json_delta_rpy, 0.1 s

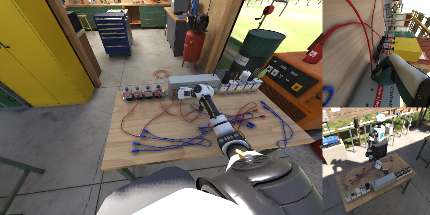R 591 -399 65, 73 -19 -66, 25 97 0, 0, tips 17 37 125, 16 53 126, 7 44 66, -10 41 59, -21 39 54. Base. Head -22 48. Camera 67 -34 635, 61 -25 -75, -37 -93 0

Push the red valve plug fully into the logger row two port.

{"arm": {"position": {"x": 2.3, "y": -0.7, "z": 0.4}}}
